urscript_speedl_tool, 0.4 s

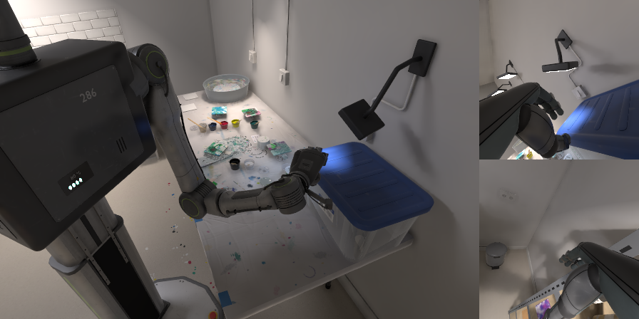R -213 219 -44, 0 100 0, 91 0 -41, 114, tips 18 -13 147, 25 124 148, 5 125 149, -15 125 145, -33 123 122. L 221 574 675, 34 74 58, -37 67 -64, 40, tips 18 -27 148, 25 -85 149, 5 -85 149, -15 -85 144, -33 -87 130. Camera 903, -4 60 80, 100 7 0

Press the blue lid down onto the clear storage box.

halt
